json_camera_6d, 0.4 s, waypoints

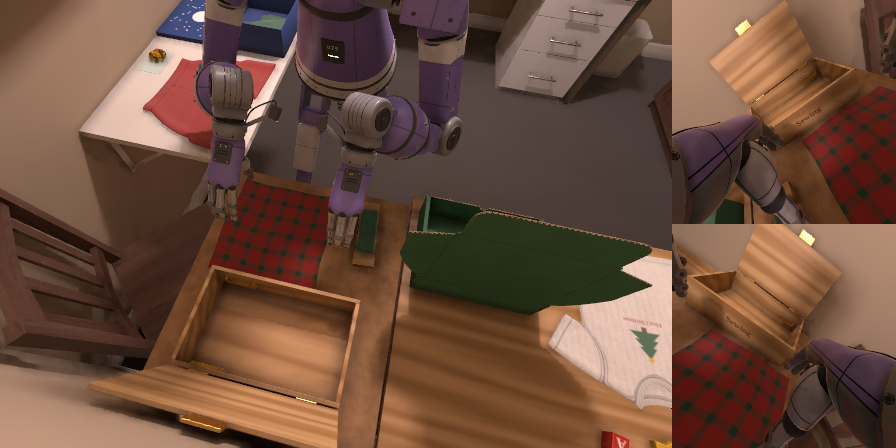R -208 -63 729, -4 48 88, -23 85 -47, 96, tips 15 -10 124, 21 103 125, 4 104 125, -12 104 122. L 9 -13 711, -3 47 88, 24 -85 47, 96, tips 15 10 124, 21 -103 125, 4 -104 125, -12 -104 122. Base. Camera 1527, 3 -48 -88
{"right": {"position": [-0.208, -0.063, 0.729], "rotation": [0.971, 0.223, -0.082, -0.235, 0.849, -0.473], "gripper": 0.096, "thumb": [0.015, -0.010, 0.124], "index": [0.021, 0.103, 0.125], "middle": [0.004, 0.104, 0.125], "ring": [-0.012, 0.104, 0.122]}, "left": {"position": [0.009, -0.013, 0.711], "rotation": [-0.971, -0.224, 0.084, 0.237, -0.851, 0.468], "gripper": 0.096, "thumb": [0.015, 0.010, 0.124], "index": [0.021, -0.103, 0.125], "middle": [0.004, -0.104, 0.125], "ring": [-0.012, -0.104, 0.122]}, "base": [0.000, 0.000, 0.000]}

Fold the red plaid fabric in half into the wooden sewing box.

{"right": {"position": [-0.221, -0.041, 0.772], "rotation": [0.973, 0.215, -0.078, -0.226, 0.851, -0.474], "gripper": 0.077, "thumb": [0.015, 0.003, 0.125], "index": [0.021, 0.093, 0.125], "middle": [0.004, 0.094, 0.125], "ring": [-0.012, 0.092, 0.122]}, "left": {"position": [-0.031, 0.001, 0.756], "rotation": [-0.973, -0.217, 0.080, 0.228, -0.849, 0.476], "gripper": 0.080, "thumb": [0.015, 0.001, 0.124], "index": [0.021, -0.094, 0.126], "middle": [0.004, -0.096, 0.125], "ring": [-0.012, -0.092, 0.122]}, "base": [0.000, 0.000, 0.000]}
